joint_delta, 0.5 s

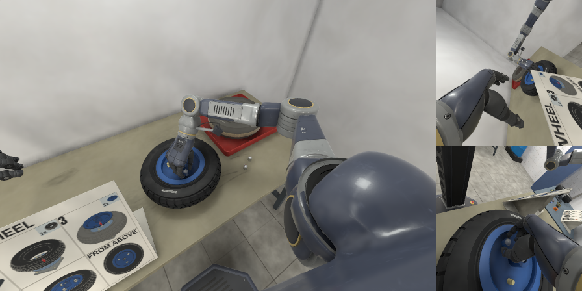R joints 39 80 -93 76 118 -81 -86, 457 -124 931, 0 0 -100, -48 88 0, 15, tips 15 26 124, 15 68 125, 7 44 74, -10 40 66, -21 39 59. L joints 58 64 -38 81 113 -100 -65, 474 256 1142, 25 -45 -86, -1 88 -47, 96, tips 15 12 123, 21 -105 125, 4 -106 125, -13 -107 122, -29 -105 102. Torso joints 595. Base. Camera 101 -41 1454, 57 -35 -74, -53 -85 0

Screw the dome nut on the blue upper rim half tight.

R500500500500500500500485t500515497i501485497m499500499r500500499l500500500 Lt500500500i500499500r500501500l500499500 B500500500
